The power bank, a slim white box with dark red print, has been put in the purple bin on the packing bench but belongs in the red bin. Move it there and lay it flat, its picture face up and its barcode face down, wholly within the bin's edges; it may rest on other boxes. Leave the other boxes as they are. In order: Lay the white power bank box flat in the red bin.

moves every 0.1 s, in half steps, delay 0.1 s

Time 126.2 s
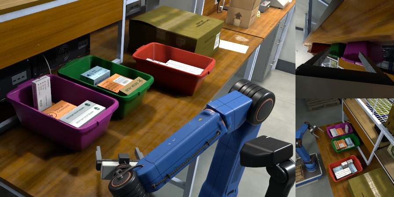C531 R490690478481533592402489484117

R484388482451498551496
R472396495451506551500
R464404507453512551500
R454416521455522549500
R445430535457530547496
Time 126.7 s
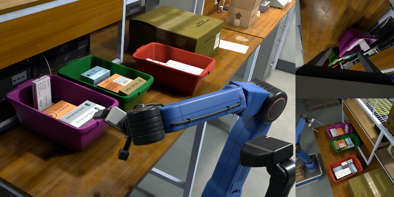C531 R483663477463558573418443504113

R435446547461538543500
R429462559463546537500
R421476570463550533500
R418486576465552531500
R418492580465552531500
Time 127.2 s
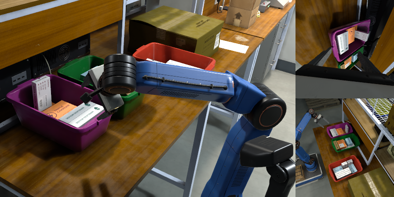C531 R465652492468571563454430555109

R414498582463552531496
R412500582461550533500
R408504582459548535495
R408506582459544537500
R406508582459542537500
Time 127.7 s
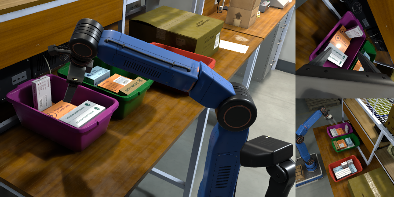C531 R440652516469584545510456589104

R406508580459540539500
R408510578461538539500
R425508566467530533500
R445506547477522524500
R467502527486514516497
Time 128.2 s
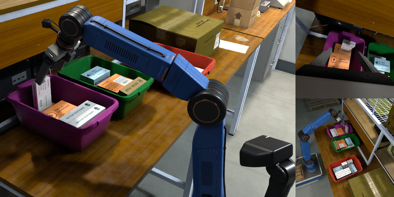C531 R419654535455585528545495589104

R480502512492508510497
R490500506498502506497
R498498502500500502497
hold
hold
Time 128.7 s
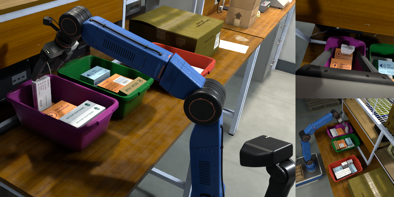C531 R416655537452583527549500587101

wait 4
R502494496
hold
R502494496
hold
hold
R494512516500502500496
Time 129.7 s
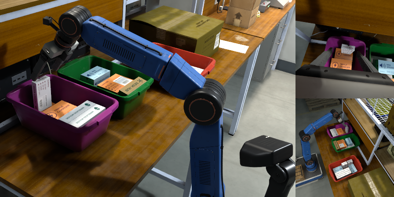C531 R416654537452583527549500587101

R485532532
R475550541500502500494
R473552535500504502500
R475548527
R480536514
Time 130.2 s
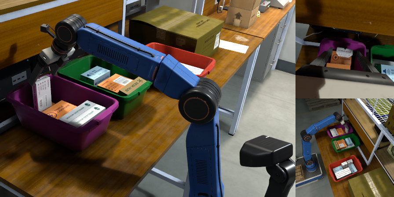C531 R410665545452583528551501586101

R486520506
R492510502500500500494
R498502500500500500494
R500498500502500500496
R502496498502500500494
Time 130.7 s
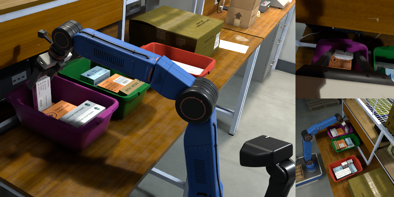C531 R408670547452583528551500586088

hold
R502496498500500500494
hold
R500496498500500500494
hold
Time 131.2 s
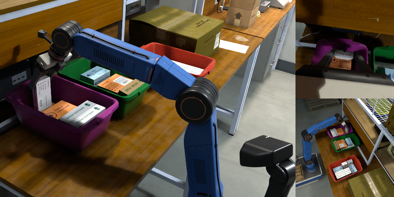C531 R408670547452583528551500586072

R502496498500500500494
hold
R502496498500500500494
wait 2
R502470498
R504440498
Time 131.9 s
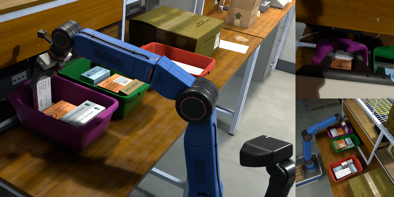C531 R408670547452583528551500586072

R516406496
R530390495
R556388505
R578404520
R597428538
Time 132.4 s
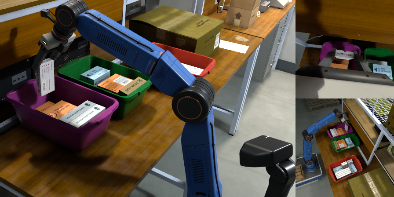C531 R414649547453583528551500586071

R607454548500502502500
R611474554
R613486558
R611494560502502500500
R613494560
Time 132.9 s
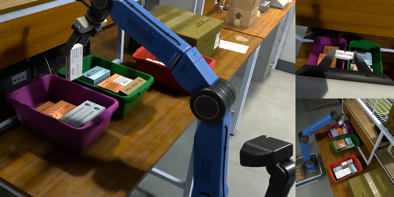C531 R445638561451583528551501586071

R613494558502504500500
R613496558
R613494558502502500500
R613494560502502500500
R613494560
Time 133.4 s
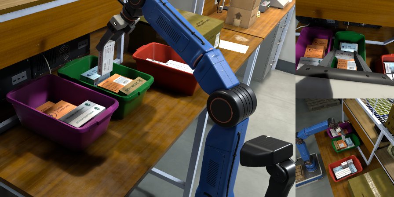C531 R471638576451582530552501585071

R613494560502504500500
R611494560
R611496560
R613496562502504500500
R613496560
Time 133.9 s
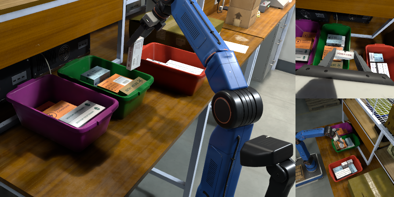C531 R501638592451582531554501584071

R613496560
R611496560
R607496558502502500500
R597494552502504500500
R575496540
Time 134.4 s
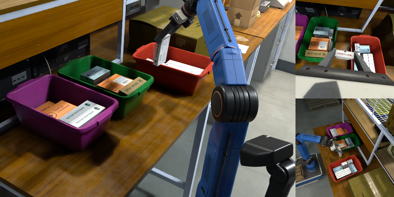C531 R531638607451581532555500583071

R553496527
R530496515
R516496508
hold
R502494498
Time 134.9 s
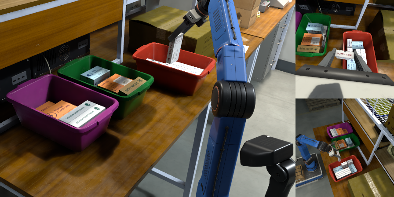C531 R543638615452581533556500583071

hold
hold
R506498520504498508500
R511502548510494518500
R516510574515492526500
R518510588517492530500
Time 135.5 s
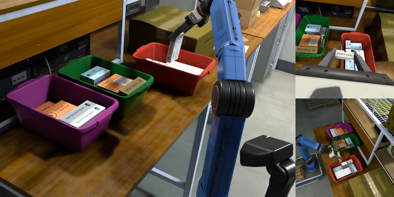C531 R544639620446577534554501584071

R520512594519490532500
R522514594519490530500
R522526584517492528500
R519538570514494522500
R519552548508498514500
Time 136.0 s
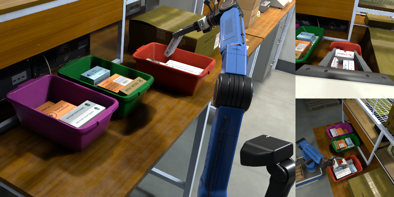C531 R549645644425555538546501589071

R517558526504500506500
R524550504
R536534487500500498500
R545524475496500494500
R551524473494500488500
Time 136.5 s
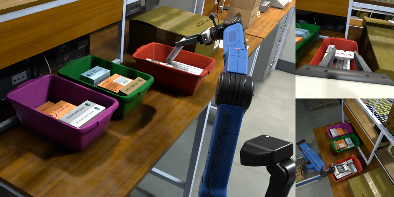C531 R555659650422548539545500589071

R555530471492500480500
R555538471487500474500
R549544473485500472500
R543548475485500472500
R538552477485498472500
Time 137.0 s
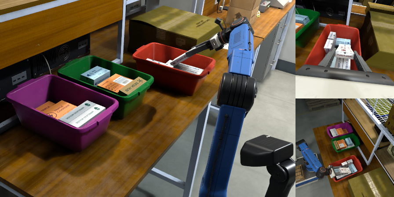C531 R569668644431564535545500589072

R532554481485498472500
R524552486488500476500
R516544488490500482500
R510528492494500488500
R506514496496500494500
